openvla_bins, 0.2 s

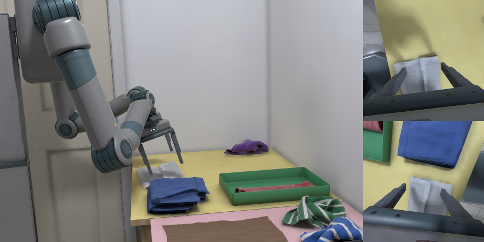R -59 168 1565, 31 93 20, -93 34 -11, 110. L -102 136 1772, 31 93 21, 94 -34 11, 110. Base. Camera 1267, -5 -98 -17

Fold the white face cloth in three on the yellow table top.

128 128 128 128 128 129 219 129 128 128 128 128 129 218 128 128 128
